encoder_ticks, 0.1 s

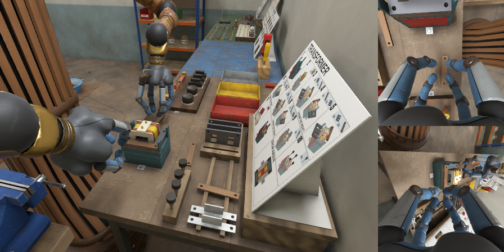R joints 90 59 -102 120 98 -76 -21, 476 -236 184, -6 70 -71, 66 56 50, 21, tips 0 -20 179, 20 0 179, 0 20 179, -20 0 179. L joints 66 61 -119 134 53 -76 122, 414 110 76, 2 -26 -96, -68 -71 18, 39, tips 0 29 179, 29 0 179, 0 -29 179, -29 0 178. Torso joints 472. Base. Camera 788 -573 542, -27 77 -58, 95 32 0
3072,2723,891,3418,3167,1184,1807,21,0,-20,179,20,0,179,0,20,179,-20,0,179,2799,2745,691,3572,2648,1180,3432,39,0,29,179,29,0,179,0,-29,179,-29,0,178,472,0,0,2048

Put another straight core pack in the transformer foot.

3073,2723,890,3418,3167,1184,1807,22,0,-21,179,20,0,179,0,21,179,-21,0,179,2738,2752,690,3568,2626,1092,3485,39,0,29,178,30,0,179,0,-30,178,-29,0,178,472,0,0,2048
